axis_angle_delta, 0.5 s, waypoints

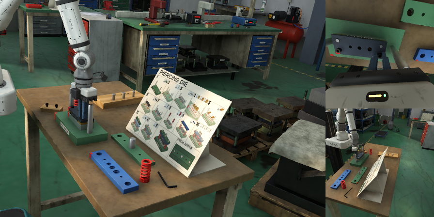R 398 -204 93, 1 0 -100, 33 -95 1, 12. Base. Camera 40 -1427 652, 47 80 -37, 88 -46 11

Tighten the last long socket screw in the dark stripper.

position: 0.1 0.0 0.1; rotation: 0.00 0.00 -1.00 37.4; gripper: 0.0
base: -0.1 0.0 0.1
